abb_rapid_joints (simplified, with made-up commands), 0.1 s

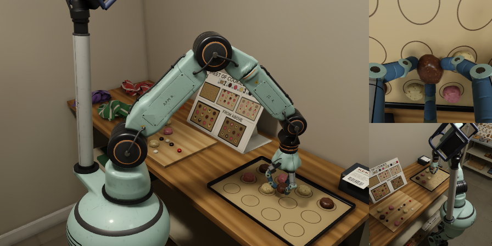R joints 33 32 101 6 42 -104, 411 -276 62, -1 2 -100, 41 91 1, 37, tips 0 -28 146, 22 12 146, -24 13 146. Torso joints 289. Base. Camera -448 -835 797, 55 71 -44, 78 -62 -2
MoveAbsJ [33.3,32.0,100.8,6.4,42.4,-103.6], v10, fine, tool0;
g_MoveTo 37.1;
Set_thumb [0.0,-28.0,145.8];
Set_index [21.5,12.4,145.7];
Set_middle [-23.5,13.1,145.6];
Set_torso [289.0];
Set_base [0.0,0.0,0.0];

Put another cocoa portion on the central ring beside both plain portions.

MoveAbsJ [34.7,36.7,97.8,6.4,40.4,-105.2], v300, fine, tool0;
g_MoveTo 22.4;
Set_thumb [0.0,-20.3,143.0];
Set_index [12.9,7.9,142.2];
Set_middle [-15.3,7.1,142.6];
Set_base [-0.1,-0.1,0.0];
